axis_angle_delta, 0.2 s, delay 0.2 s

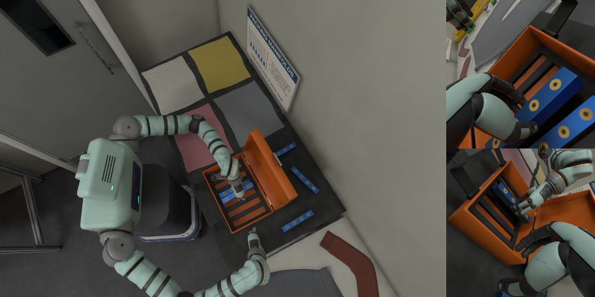R 577 -234 161, 26 3 -97, -14 99 0, 44, tips 13 11 105, 18 68 105, 3 68 106. L 515 -25 77, -4 11 -99, -43 90 12, 19, tips 13 -23 104, 19 -55 105, 3 -55 104. Base. Camera 524 -245 1319, -5 33 -94, 100 -6 -7

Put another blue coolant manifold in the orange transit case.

right position: 0.0 0.0 0.0; rotation: -0.96 -0.23 -0.17 0.1; gripper: 4.3; thumb: 0.0 0.0 0.0; index: 0.0 0.0 0.0; middle: 0.0 0.0 0.0
left position: -2.4 5.3 0.0; rotation: 0.91 0.41 -0.04 7.0; gripper: 0.4; thumb: 0.3 -2.6 -1.1; index: -0.1 1.6 -0.6; middle: 0.1 1.0 -0.4
